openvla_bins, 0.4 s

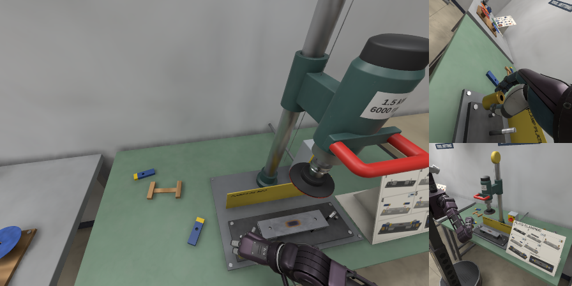R 85 319 504, -12 50 86, -93 -36 8, 23, tips 12 21 104, 20 55 105, 6 58 105, -9 35 47, -18 35 43. Base. Camera 667, 0 -73 -69

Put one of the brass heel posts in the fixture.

212 111 123 127 188 185 28 128 128 128 128 128 128 128 128 128 128 128 128 128 128 128 128 128 128
